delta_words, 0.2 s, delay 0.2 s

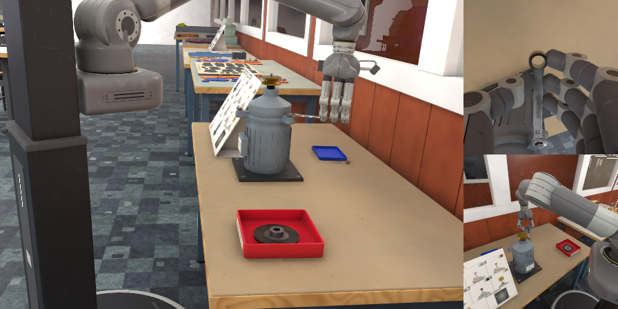R 307 273 1243, -3 100 -7, -34 -7 -94, 7, tips 0 -19 175, 30 13 178, 0 12 178, -30 13 178. Base. Camera 488, 1 31 95, 100 -4 0

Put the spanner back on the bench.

R right 14 up 1 near 1 tipaway 0 close 7t500519492i500488495m500494498r500491497 B500500500
